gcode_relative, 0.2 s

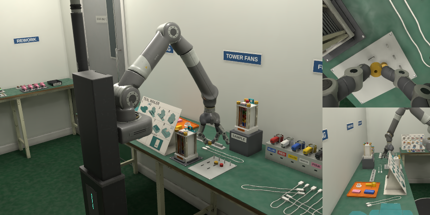R 539 -99 131, 1 0 -100, 82 -57 1, 16, tips 0 -21 176, 30 95 176, 0 18 178, -30 96 176. Base. Camera -709 -1259 881, 59 75 -31, 78 -63 -4

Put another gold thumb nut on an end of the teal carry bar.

G91 G1 X-3.8 Y8.5 Z26.4 A0.0 B-0.1 C15.7 S1.0
